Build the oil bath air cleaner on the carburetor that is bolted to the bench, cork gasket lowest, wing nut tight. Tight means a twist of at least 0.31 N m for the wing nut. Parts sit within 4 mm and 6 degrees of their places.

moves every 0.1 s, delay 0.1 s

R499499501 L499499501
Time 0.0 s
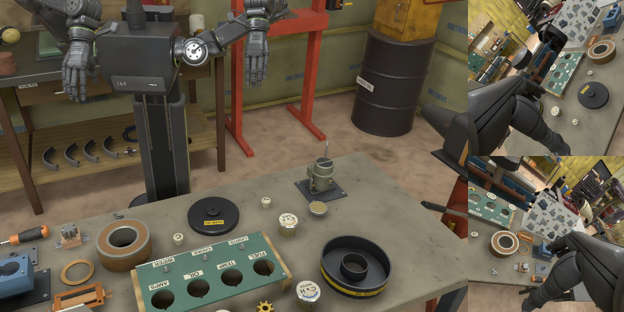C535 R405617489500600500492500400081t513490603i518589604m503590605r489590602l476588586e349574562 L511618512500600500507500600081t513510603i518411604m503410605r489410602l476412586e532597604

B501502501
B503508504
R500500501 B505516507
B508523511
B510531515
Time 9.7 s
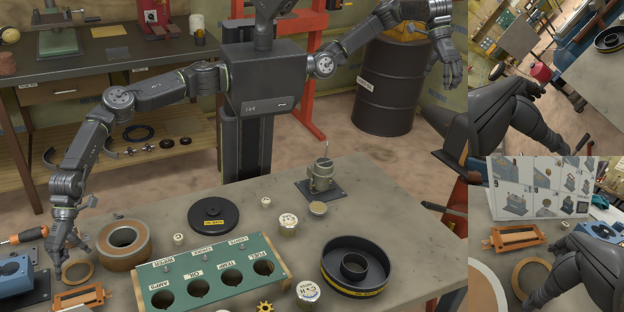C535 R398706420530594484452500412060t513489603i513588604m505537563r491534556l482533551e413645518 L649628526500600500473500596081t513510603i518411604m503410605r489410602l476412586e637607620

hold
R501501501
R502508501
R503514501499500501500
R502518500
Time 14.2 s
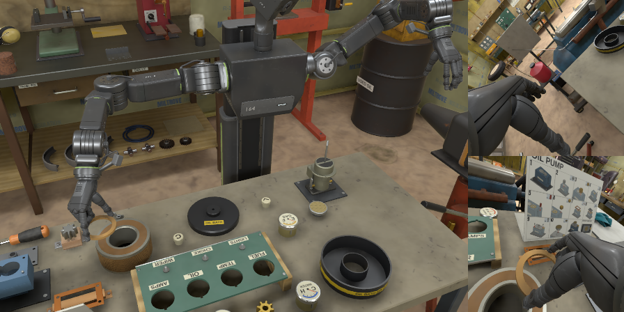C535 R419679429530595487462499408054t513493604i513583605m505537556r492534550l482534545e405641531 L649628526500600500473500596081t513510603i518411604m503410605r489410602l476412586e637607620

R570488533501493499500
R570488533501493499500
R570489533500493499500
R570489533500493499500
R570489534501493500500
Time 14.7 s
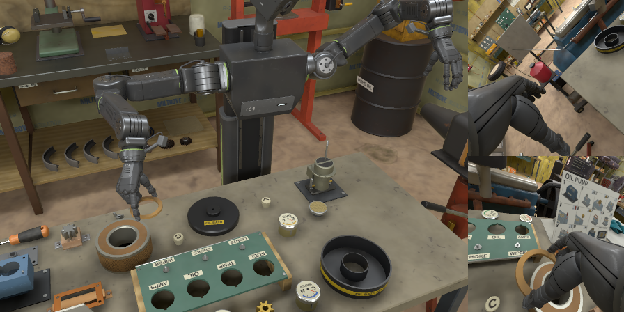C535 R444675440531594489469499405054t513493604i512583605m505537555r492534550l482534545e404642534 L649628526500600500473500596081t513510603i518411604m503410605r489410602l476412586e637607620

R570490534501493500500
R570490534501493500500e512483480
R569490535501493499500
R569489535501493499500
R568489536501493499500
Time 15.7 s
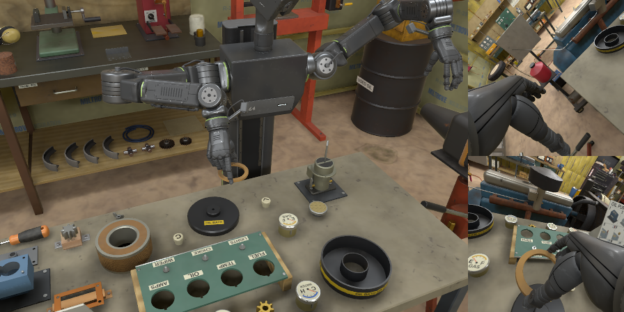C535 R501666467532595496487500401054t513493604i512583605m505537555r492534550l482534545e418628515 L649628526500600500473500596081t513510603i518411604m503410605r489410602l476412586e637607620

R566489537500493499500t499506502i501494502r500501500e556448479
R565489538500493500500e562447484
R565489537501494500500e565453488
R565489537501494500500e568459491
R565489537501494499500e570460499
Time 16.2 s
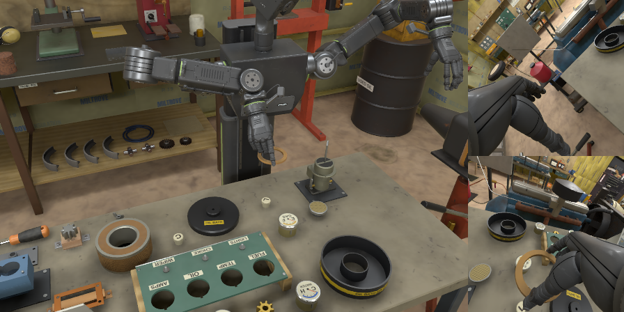C535 R528662481532595498496500400054t512493604i513583606m505537555r492535550l482534545e440607507 L649628526500600500473500596081t513510603i518411604m503410605r489410602l476412586e637607620

R565489538500493499500e570465504
R565489538500493499500e569472506
R565492538500493499500e568482505
R562497536501492499500e565491504
R552515530501492499500
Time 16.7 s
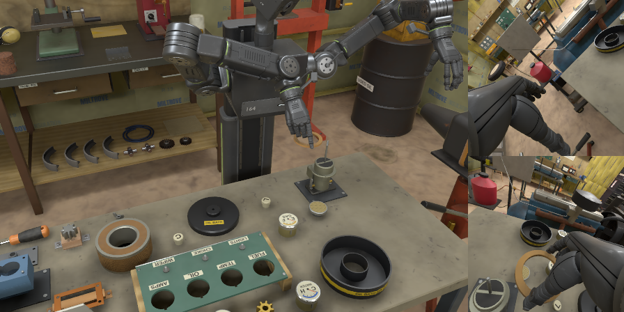C535 R555658496532595501504500400054t512493604i513582606m505537555r492535550l482534545e468594507 L649628526500600500473500596081t513510603i518411604m503410605r489410602l476412586e637607620

R538535522501493499500t501507501i499495501e548517490
R522553513500494499500e538528483
R510563507500494499500e529534480
R503558503500494499500
R499547502
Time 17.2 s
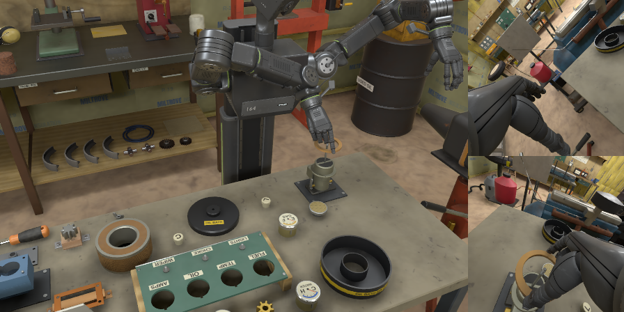C535 R570668504532595505512501401054t513493604i513583606m505537555r492535550l482534545e487600504 L649628526500600500473500596081t513510603i518411604m503410605r489410602l476412586e637606620

R498529502
R498515502500499500500
hold
hold
hold
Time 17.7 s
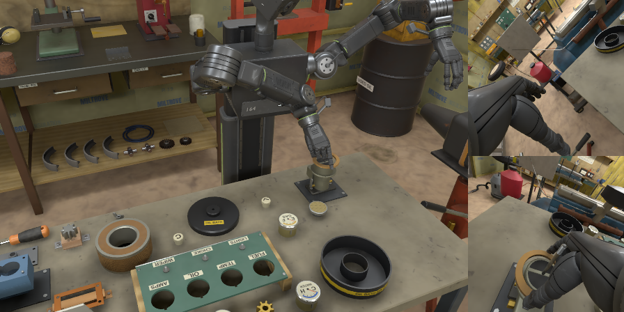C535 R570684504532595506517501401054t513493604i512583606m505537555r492535550l482534545e490606500 L649628526500600500473500596081t513510603i518411604m503410605r489410602l476412586e637607620

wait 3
R497499500
hold
hold
R498500500
hold
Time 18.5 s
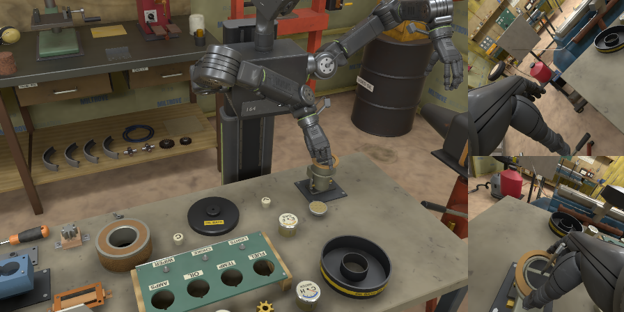C535 R570684504532595506517501401054t513493604i512583606m505537555r492535550l482534545e490606500 L649628526500600500473500596081t513510603i518411604m503410605r489410602l476412586e637607620

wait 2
R499500500499500500500
R498500500498500500500
R498501500497500500500
R498501500
R498502500498500501500
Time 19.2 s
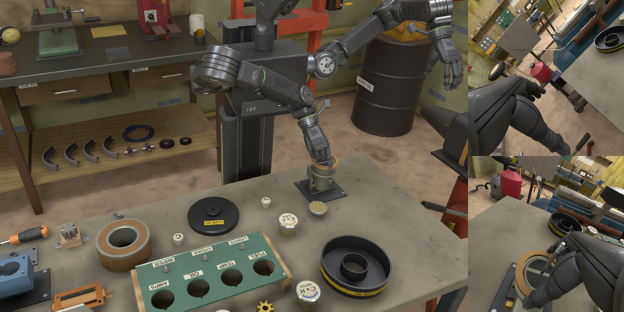C535 R570684504532595505517500401054t513493604i512583606m505537555r492535550l482534545e490606500 L649628526500600500473500596081t513510603i518411604m503410605r489410602l476412586e637607620

R498503500498500501500
R498505501
R499506501
R499507501
R499507501t499507501i501494501
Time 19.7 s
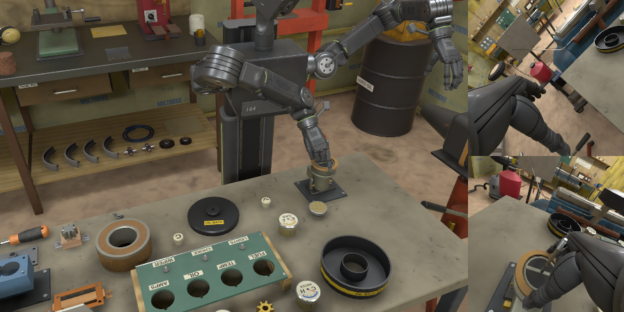C535 R569686503531595503517497401054t513493604i512583606m505537555r492535550l482534545e492607500 L649628526500600500473500596081t513510603i518411604m503410605r489410602l476412586e637607620

R499507501
R499507501
R499507500t500508502i500497501
R499507500
R499507500
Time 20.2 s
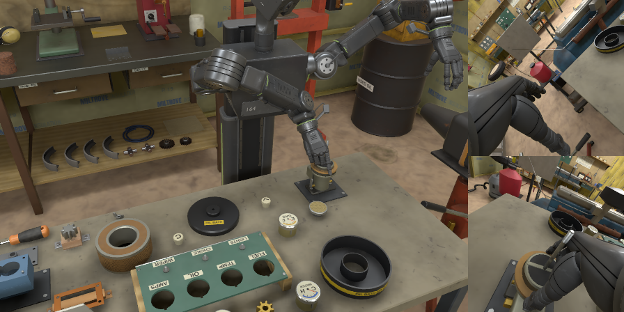C535 R570689503531595503517497401054t512492603i513581606m505537555r492535550l482534545e493609499 L649628526500600500473500596081t513510603i518411604m503410605r489410602l476412586e637607620

R498505501
R498503501
hold
hold
R499500501t501505501 Lt500498501i500502501m500503500r500503500l500502501
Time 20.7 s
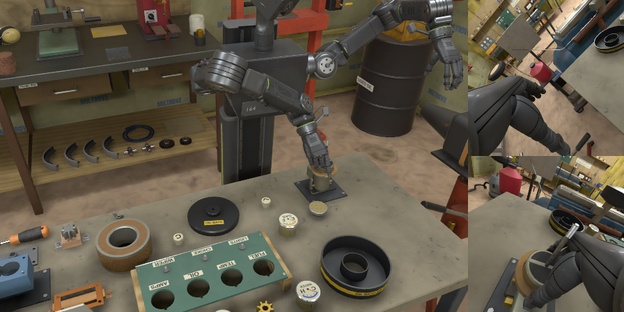C535 R569691503531595502517497401054t512493604i513583606m505537556r492535550l482534545e494610499 L649628526500600500473500596081t513510603i518411604m503410605r489410602l476412586e637607620

R499499501t500502500i500499500 Lt500496501m500501500r500504500
Rt500499500i500501500 Lt500486503i500507502m500504501l500502501
R499498501t500499500i500502500 L498501500t500497501i500501501m500501500
R499492501t500499500i500503499 L494509496498501502500t500502500i500501500m500502500
R498485500t500499500i500503499 L490520490496502504500
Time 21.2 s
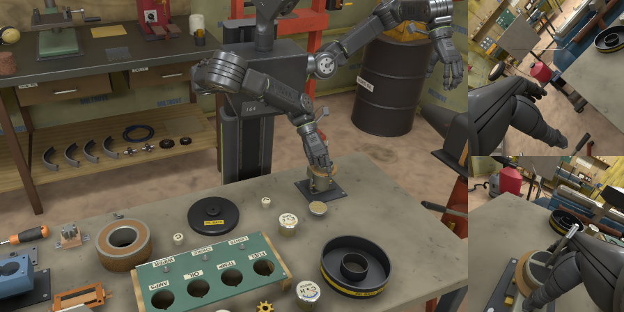C535 R569690503531595503517497401057t512491604i513584606m505537556r492535550l482534545e494610499 L649628526500600500473500596074t513502606i518416606m503414606r490414602l476414587e637607620

R495473498500501500500t500498499 L484535482493504507500
R489465495501502500500t500503501i500498501m500500503r500500502l500499502e478477508 L480548475491505510500i500497499
R474465487502504501500m500500505r500500503l500499503 L476556471490506511500
R458471478502505502500i499498500m500500505l500499503 L474560469489506512500e519535487
R444481471502506502500m500500504l501500503 L472561468489506513500e518536486
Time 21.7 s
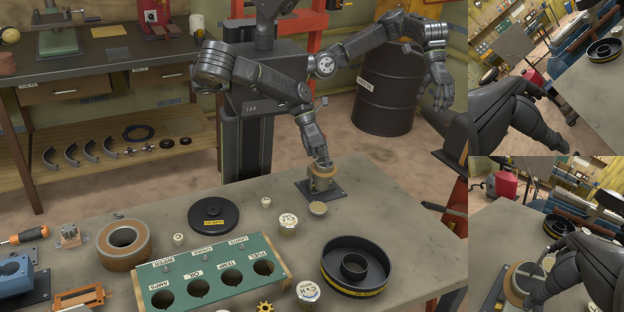C535 R565680501530595503514498401055t512493604i513584606m505537559r492535552l482533547e487604501 L643645517488599491478507597079t513507604i518418606m503414605r490414602l476415587e642616618

R437490466502506502500r500500502 L472561467489506513500e517537483
R434496465502506502500i500501500 L472560467489506513500e518546479
R433499465502506502500l500500501 L473559466489506513500
R432500465502506502500r500499501 L471556462488506513500
R432501465502505502500 L469553459489505512500
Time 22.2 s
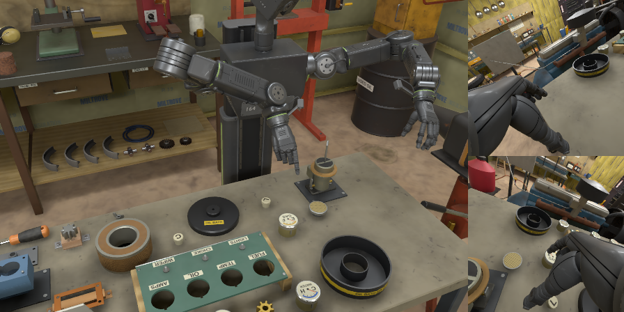C535 R541676487529596503506501400054t512494605i512584605m505537562r492535554l482533550e460603502 L631669503470593479485517597079t513507604i517417606m503414605r490414602l476415587e650632611

R432501464502505503500e429528517 L466546454492502510500
R432501464502505503500r500500501e431537519 L463538449496499508500
R431501464501506503500e436542521 L459528443500496505500
R431501464501506502500e442540525 L457520439504493502500
R431501464501506502500e449539527 L456511437506491500500
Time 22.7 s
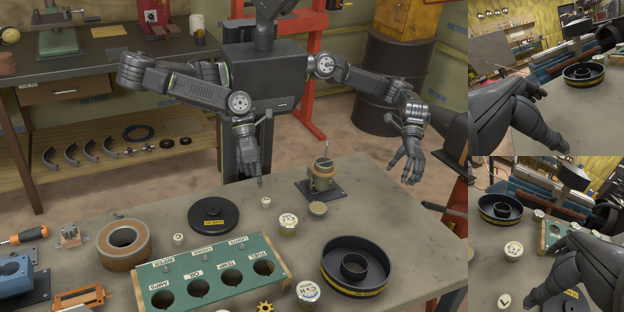C535 R514676473526596504499504400054t512494605i512584605m505537562r492534555l482533550e432614508 L618685484458586472483522596079t513507604i517417606m503414605r490414602l476415587e649670592

R431501465502506502500e456537528 L456505437507490499500
R432500465502506503500 L457500437507490499500
R432500465502506503500 L457498437507491499500
R433500465502505502500 L458498437506491499500
R433500464501505502500 L458498437506491499500
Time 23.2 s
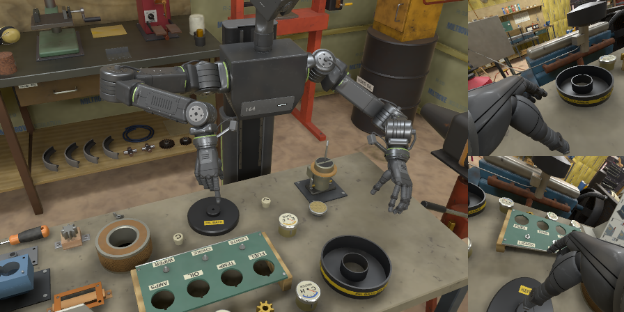C535 R487676459524597505491507401054t512494605i512584605m505537562r492534556l482533550e414628519 L601688458461589476471513595079t513507604i517417606m503414605r490414602l476415587e635681560

R433500465501505502500 L459498437507490499500
R433500465501506503500 L459498438507490499500
R433500465501506503500 L461498440507491499500
R434500465501506503500 L463499444506491499500
R434499465501506502500 L471502455505492499500
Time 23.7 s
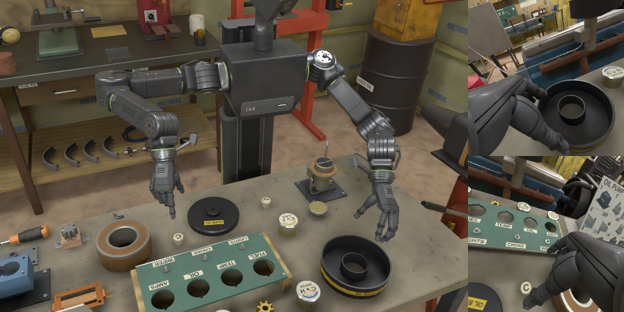C535 R463677446522597506485509402054t512494605i512584605m505537562r492534556l482533550e409635526 L586688435463591480462504592079t513507604i517417606m503414605r490414602l476415587e615675534

R435499465501506502500 L479506467504494499500
R435499465502507503500 L487513479502496499500
R437503466502507503500 L494519487
R443515468501507503500 L498517494
R452528473501506503500
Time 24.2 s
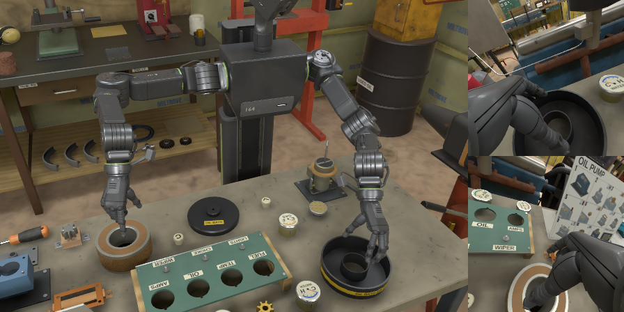C535 R434678430520598507476512404054t512494605i512584605m505537562r492534556l482533550e410635524 L576692421465592483455500589079t513507604i517417606m503414605r490414602l476415587e599667523

R467535482
R482534490500503503500e509504488
R493524496e506502492
hold
hold
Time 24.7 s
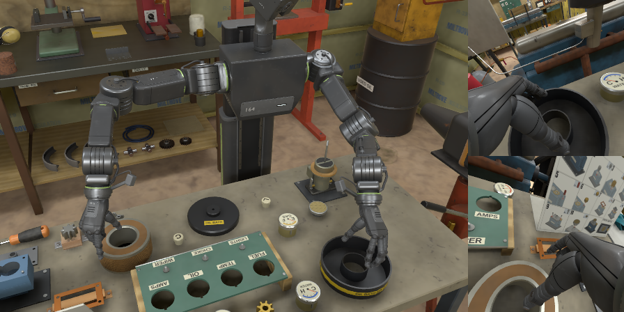C535 R423690424518598508471513405054t512494605i512584605m505537562r492534556l482533550e413636518 L576694421466592482455500589079t513507604i517417606m503414605r490414602l476415587e597668523

R501501501500501500500
hold
L500499501
hold
hold
hold
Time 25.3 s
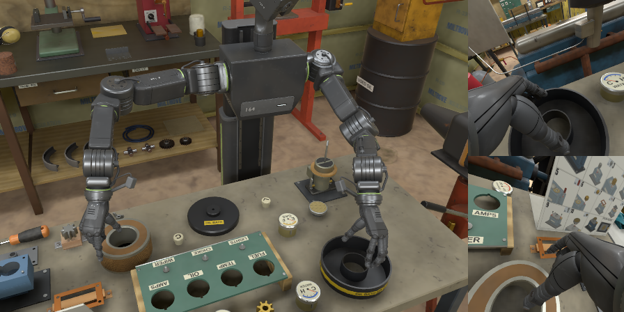C535 R422691424518598507470513406054t512494605i512584605m505537562r492534556l482533550e414636518 L576694421466592482455500589079t513507604i517417606m503414605r490414602l476415587e597668523

hold
R502498502 L501499502
R503498502 L501498503
R503498503
hold
R502498502
hold
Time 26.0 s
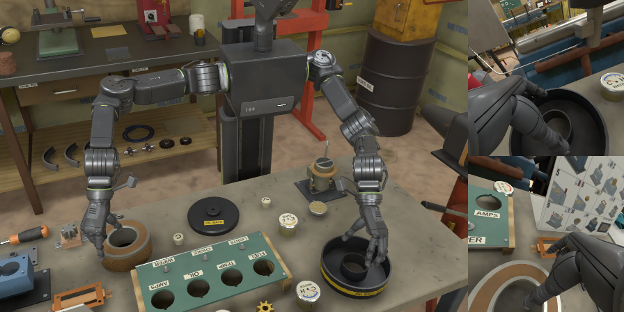C535 R423691424518598507470513406054t512494605i512584605m505537562r492534556l482533550e414636518 L576694421466592482455500589079t513507604i517417606m503414605r490414602l476415587e598668523

hold
L502508502
L502517502
L502524503
L501526502
L501525502
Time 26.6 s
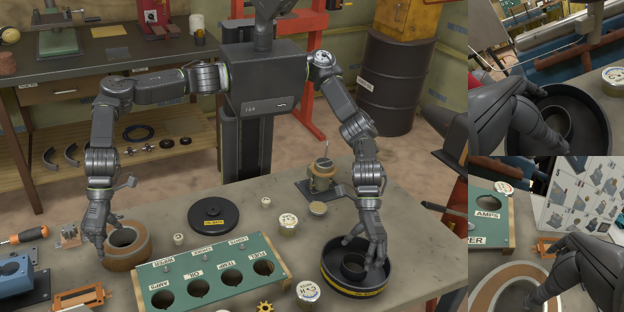C535 R423691424518598507470513406054t512494605i512584605m505537562r492534556l482533550e414636518 L576699421466592482455500589079t513507604i517417606m503414605r490414602l476415587e597670523

L500523502t500496500i500498499m500502500r500503500l500499500
L501516502t500491500i500504499m500508500r500508500l500503502
L501510502t500488500i500507499m500512500r500512500l500507503
Lt500489500m500512500r500512500l501509504
Lt500499500i500501500m500508500r500512500l501509503
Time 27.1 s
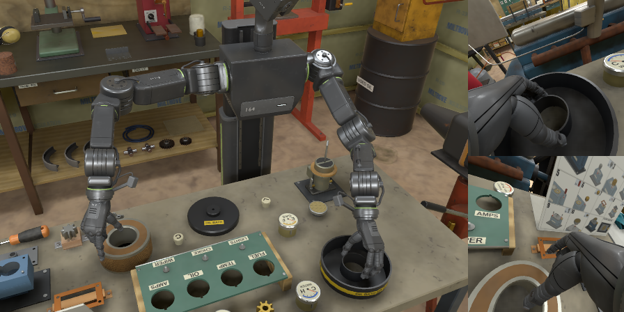C535 R423691424518598507470513406054t512494605i512584605m505537562r492534556l482533550e414636518 L577707421466592482455500589064t513499604i517422606m503422605r490424602l476419589e596673524

Lt500489501i500502501m500502500r500501500l500504502
Lt500476499i500509501m500504500r500497500
Lt501464495i500514500m500506499r500495500
L500499501t500468495m500509499r500502500
L500493501i499516500m500512499
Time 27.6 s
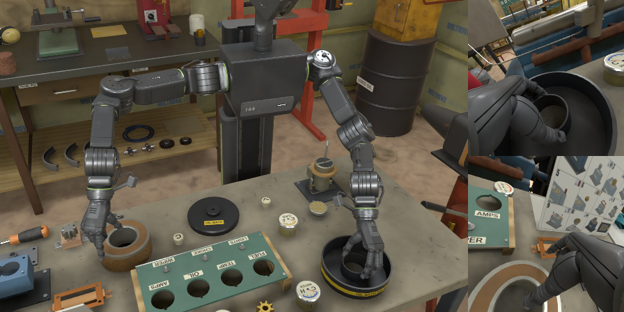C535 R423691424518598507470513406054t512494605i512584605m505537562r492534556l482533550e414636518 L577707421466592482455500589061t514495605i518422606m503421605r489425602l477424592e596673524

L500486501i499518500m500513499r500505500
L500478502
L501472502r501504500
L501471503e504486496
L501474502
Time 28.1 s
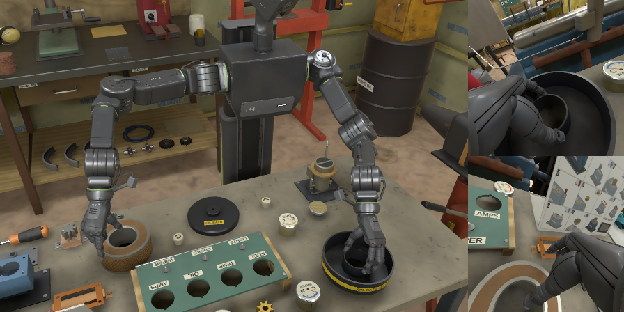C535 R423691424518598507470513406054t512494605i512584605m505537562r492534556l482533550e414636518 L576701421466592483455500589060t513495605i517422606m503421605r489426602l477425592e597672524

L501482502
L501490502
hold
hold
hold
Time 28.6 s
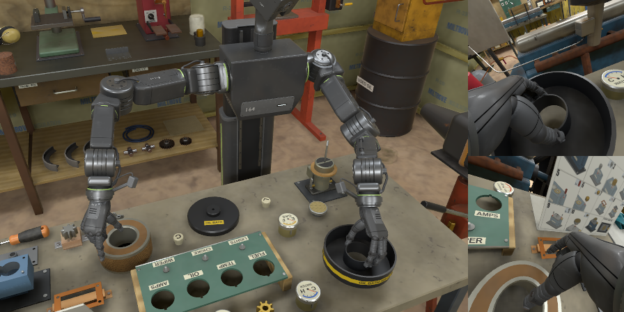C535 R423691424518598508470513406054t512494605i512584605m505537562r492534556l482533550e414636518 L576696421466592483455500589060t513495605i517422606m503421605r489426602l477425592e598669523

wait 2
Ri501501500m500500504r500499501
Rt500498500i502503500m499501518r500497510l501498505
Rt500497499i504504499m498519535r498510534l501500521
Rt500496499i504503499m498546537r498534545l497520538
Rm499546524r497555534l493549533
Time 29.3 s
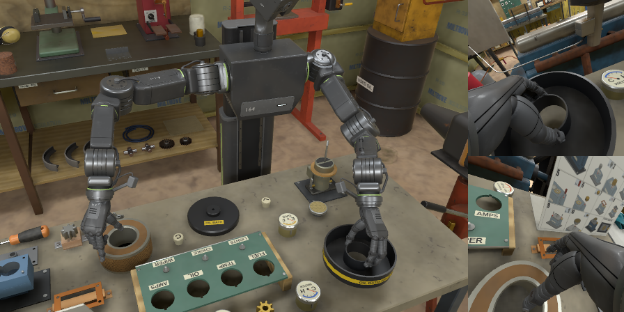C535 R423691424518598507470513406061t512492604i515586605m504544590r491535579l484531564e414636518 L577696421466592482455500589060t513495605i517422606m503421605r489426602l477425592e598669523

Rm500535508r499542514l494550516
Rm500516500r500522501l497534498
Rr501511498l500514494
Rt500502501i501499500m500497500r500501499l500497501 L501496502
Rt500508501i500494500m500490500r500493499l500491504 L501486503500502500500
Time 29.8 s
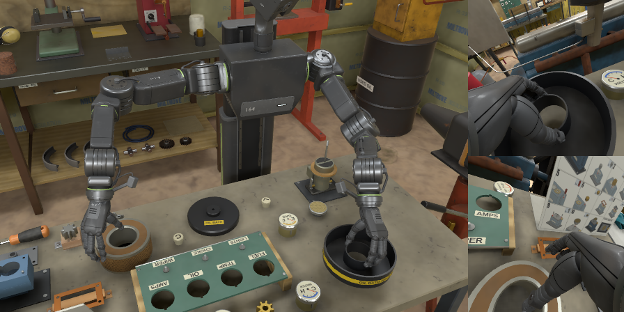C535 R423691424518598507470513406081t512490603i517585605m503589605r490587603l477584588e414636518 L577696421466592482455500589060t513495605i517422606m503421605r489426602l477425592e598669523

Rt500511501i500491499m500488500r500490499l500495502 L500474504500504500500
Rt500512501i500493499m500488500r500489500l500496501 L500457509500506500500
Ri500493499m500495500r500495500 L500444515500509500500e517474499
Rm500495500r500495500 L499437525500510500500e530469505
Rt500503498r500498500 L498438536500511500500e538469510
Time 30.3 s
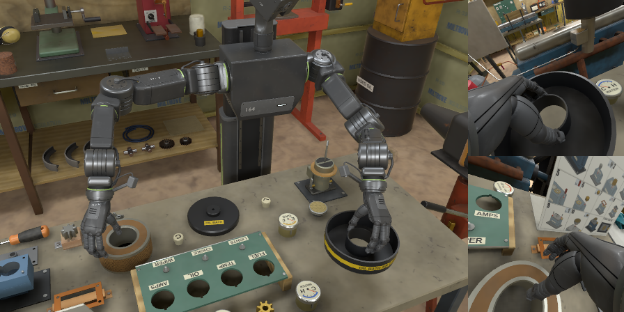C535 R423691424518598508470513406059t512503606i517575605m503574605r489574602l478572593e414636518 L576685423465592484460500591060t513495605i517422606m503421605r489426602l477425592e601665523

Rt500499500i500497500m500497500l499503499 L497446547500513500500e545472517
Rt501510500i500493500m500495500 L497454556500516500500e549470522
Rt500502500i500501500m501500500 L496465563501517500500e552471530
Rt501509499i500497500m500498500 L495472568501516500500e552469536
Rt500497499i500504500m500502500l500501500 L495479572502515500500e548467538
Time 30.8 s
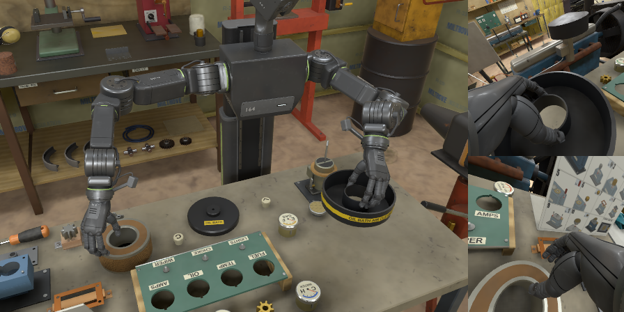C535 R423691424518598508470513406048t513509605i517569605m504570605r490572602l477570593e414636518 L575663442463592490479502598060t513495605i517422606m503421605r489426602l477425592e619653530

Rt500497500e502500497 L495481573502513500500e544465542
L495483574502513500500e538470542
Rl500502499 L495483573502512500500e532479540
L494483573502512500500e527486538
Rl499503499 L494483573502513500500e524487538
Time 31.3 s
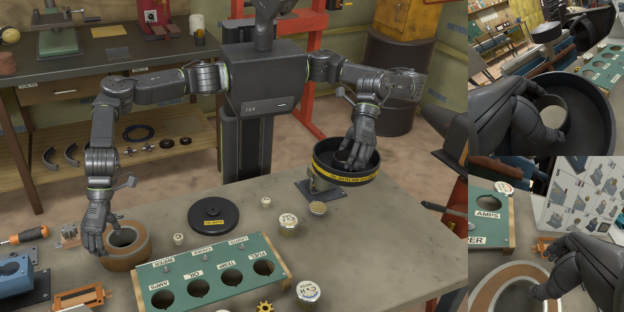C535 R423691424518598508470513406052t513507605i517571605m503571605r490572602l478571593e414636518 L572656470462593497496501600060t513495605i518422606m503421605r489426602l477425592e637642546

L495483572501513500500e522485540
L495485569501513500500e519486539
L496491559501512500500
L497501547501511500500
L497519535501511500500
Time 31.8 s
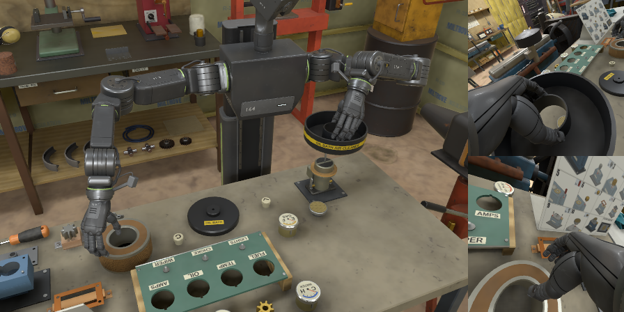C535 R423691424518598507470513406052t513507605i517571605m503571605r490572602l477571593e414636518 L570651497463593504513501599060t512495605i518422606m503421605r489426602l477425592e645637561

L498537525501511500500
L499552516501511500500
L500559509501511500500
L500554505501509500500
L500543503500507500500
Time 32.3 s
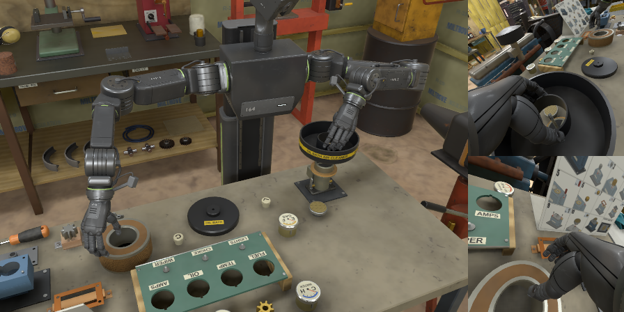C535 R423691424518598507470513406052t513507605i517571605m503571605r490572602l477571593e414637518 L570665504464593510526500597060t512495605i518422606m503421605r489426602l477425592e649643569

L500526502
hold
L500504502500501500500
hold
Lt502471495i499517500m502512499r500504500
